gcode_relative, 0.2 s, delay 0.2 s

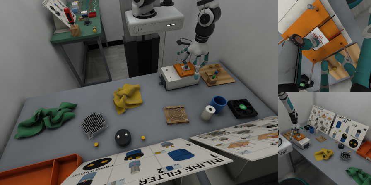R 388 198 105, 0 -2 -100, 0 100 -2, 49, tips 0 -32 146, 113 -36 129, 20 26 147, -19 26 147, -111 -36 131. Base. Camera 908 -185 578, -64 8 -76, 20 98 -6

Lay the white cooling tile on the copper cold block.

G91 G1 X0.4 Y0.0 Z0.0 A0.0 B0.0 C0.0 S50.0
